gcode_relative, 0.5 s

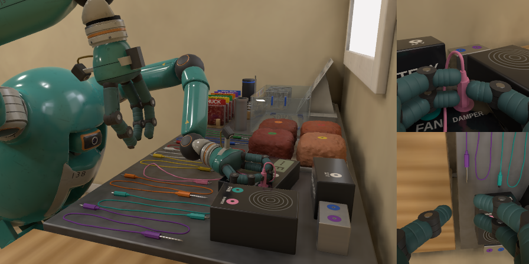R 524 -332 206, 21 7 -98, -5 100 6, 22, tips 0 -20 146, 12 19 147, -12 19 147. L 706 -122 71, 89 -45 -7, -46 -89 -6, 3, tips 0 11 129, 12 -9 130, -12 -10 130. Base. Camera 803 -780 346, -34 90 -26, 94 35 -1

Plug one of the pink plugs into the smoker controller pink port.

T1 G91 G1 X0.0 Y0.0 Z0.0 A0.0 B0.0 C0.0 S22.0
T2 G91 G1 X1.0 Y-0.9 Z19.3 A-0.4 B-1.3 C0.2 S0.1
